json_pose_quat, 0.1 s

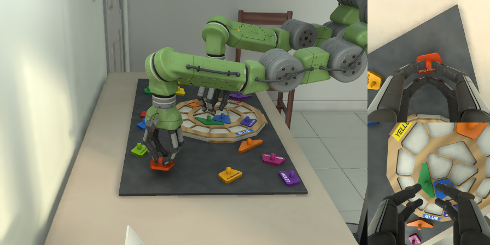R 539 94 82, 0 0 -100, -51 -86 0, 27, tips 18 -22 146, 18 21 146, -18 21 147, -18 -21 146. L 639 414 62, 1 0 -100, 96 -27 1, 7, tips 18 11 146, 18 -12 146, -18 -5 144, -18 6 144. Base. Camera 430 1423 632, 14 -90 -42, -99 -16 2
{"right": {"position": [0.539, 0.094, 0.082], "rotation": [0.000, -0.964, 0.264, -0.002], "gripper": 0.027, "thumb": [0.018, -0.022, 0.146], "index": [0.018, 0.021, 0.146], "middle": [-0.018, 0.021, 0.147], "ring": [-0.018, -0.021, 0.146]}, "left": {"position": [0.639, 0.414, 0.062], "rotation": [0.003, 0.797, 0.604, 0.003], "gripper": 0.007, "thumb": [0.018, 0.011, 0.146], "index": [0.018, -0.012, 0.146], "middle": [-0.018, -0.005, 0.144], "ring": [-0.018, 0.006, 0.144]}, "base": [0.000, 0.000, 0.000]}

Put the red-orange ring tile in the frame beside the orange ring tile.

{"right": {"position": [0.546, 0.068, 0.083], "rotation": [0.000, -0.972, 0.234, -0.001], "thumb": [0.018, -0.021, 0.146]}, "left": {"position": [0.633, 0.383, 0.081], "rotation": [0.003, 0.791, 0.612, -0.002], "gripper": 0.000, "thumb": [0.018, 0.001, 0.141], "index": [0.018, 0.004, 0.139], "middle": [-0.018, 0.006, 0.139], "ring": [-0.018, -0.005, 0.139]}}
